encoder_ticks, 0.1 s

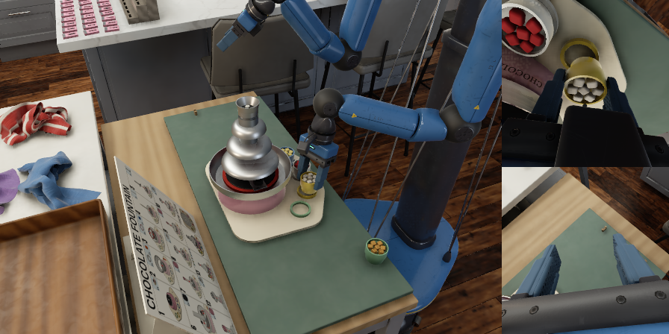R joints 4 5 137 -22 -100 -161, 504 -332 333, 58 -42 -70, -58 -81 0, 68. L joints -27 -4 108 -9 -97 -134, 420 84 84, 20 8 -98, -36 93 0, 51. Torso joints 687. Base. Camera 845 814 835, -25 -72 -64, -93 36 -3
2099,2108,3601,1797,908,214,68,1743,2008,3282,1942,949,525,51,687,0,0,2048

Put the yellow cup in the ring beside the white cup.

2099,2108,3602,1797,908,214,68,1726,2016,3273,1945,950,533,41,687,0,0,2048
